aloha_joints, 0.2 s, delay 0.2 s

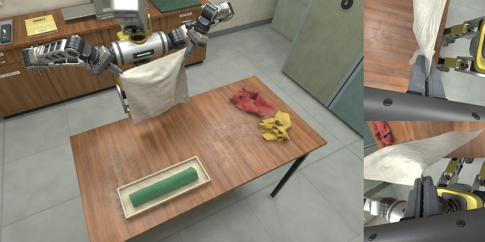R joints 151 67 -113 112 -29 81 51, 312 -172 1219, 0 64 -77, -1 -77 -64, 2. L joints 152 58 -112 110 -32 86 -35, 313 161 1218, 0 -48 -87, -100 0 0, 2. Torso joints 391. Base. Camera 1165 -266 1845, -59 28 -76, 42 91 1
[2.645, 1.018, -1.946, 1.921, -0.564, 1.498, -0.608, 0.02, 2.638, 1.163, -1.974, 1.956, -0.512, 1.421, 0.894, 0.02, 0.391, 0.000, 0.000, 0.000]

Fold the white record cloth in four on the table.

[2.654, 1.064, -1.867, 2.048, -0.591, 1.548, -0.490, 0.00, 2.636, 1.254, -1.875, 2.065, -0.513, 1.451, 0.995, 0.00, 0.392, 0.000, 0.000, 0.000]
